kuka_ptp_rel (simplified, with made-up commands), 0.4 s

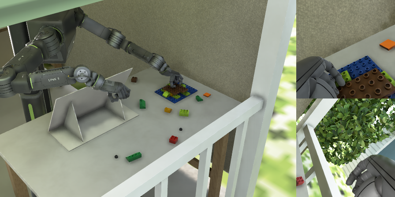R joints 104 114 -103 129 64 -39 25, 417 -442 274, 34 0 -94, 94 0 34, 15, tips 14 20 91, 14 59 91, 5 37 62, -8 34 55, -17 33 50. L joints 54 9 -65 53 12 -62 103, 685 76 32, 25 -27 -93, -72 -69 1, 19, tips 15 -18 90, 14 -61 92, 6 -37 62, -9 -34 54, -18 -33 49. Torso joints 765. Base. Camera 546 -1660 1077, -1 84 -55, 100 2 0

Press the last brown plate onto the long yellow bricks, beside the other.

R: PTP_REL {A1 0.04, A2 -0.59, A3 -0.17, A4 -0.35, A5 -0.25, A6 -0.06, A7 0.36}
R: GRIP(15.2)
L: PTP_REL {A1 -0.20, A2 -1.41, A3 -0.06, A4 -3.59, A5 -0.41, A6 2.38, A7 -0.04}
L: GRIP(18.8)
L: SET_thumb({thumb_x -1.1, thumb_y -0.4, thumb_z 1.1})
L: SET_ring({ring_x 0.0, ring_y 1.1, ring_z 1.0})
L: SET_little({little_x -0.4, little_y 0.0, little_z 1.0})
